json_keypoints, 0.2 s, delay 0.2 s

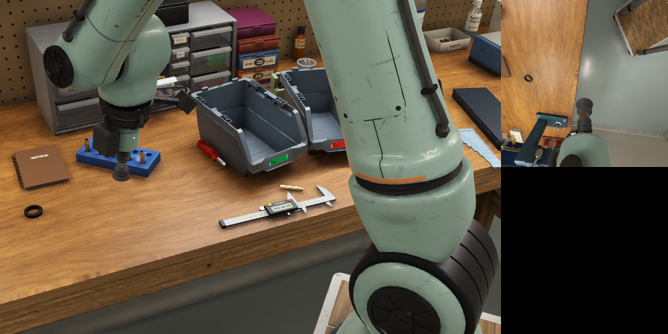R 680 -201 1066, 11 6 -99, -92 38 -8, 40. Camera 299 411 1588, 24 -78 -58, -94 -33 5
{"arm": {"points": [667.3, -208.2, 1185.4, 708.0, -212.3, 1068.7, 652.7, -189.4, 1064.0]}}

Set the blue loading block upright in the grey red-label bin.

{"arm": {"points": [680.7, -240.3, 1170.5, 743.8, -264.1, 1066.8, 694.0, -236.8, 1047.6]}}
